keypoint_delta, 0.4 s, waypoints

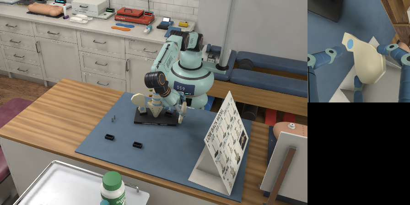R 157 865 1198, 52 81 26, 85 -46 -25, 75, tips 0 -42 145, 41 22 145, -41 23 145. Base. Camera 1054, 2 57 82, 100 -3 0

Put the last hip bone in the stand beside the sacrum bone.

R538512528460493514428499614t500500500i454496484m545494484 B500500500
